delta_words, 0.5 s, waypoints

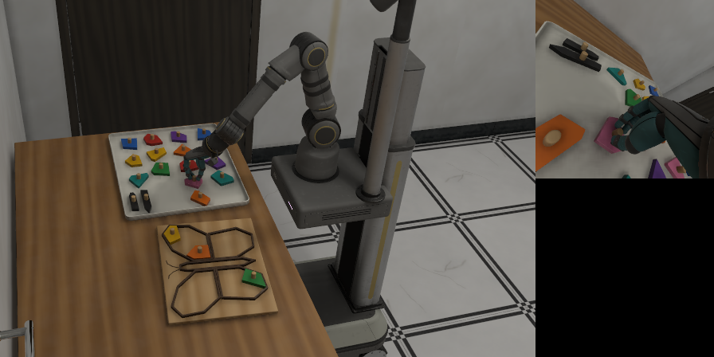R -141 1223 1682, 0 100 0, -90 0 44, 11, tips 13 27 105, 20 50 106, 5 51 106. Base. Camera 2053, 4 59 81, 100 -6 0

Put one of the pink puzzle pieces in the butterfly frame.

R down 1 close 11t501508498i500493499m500494498 B500500500
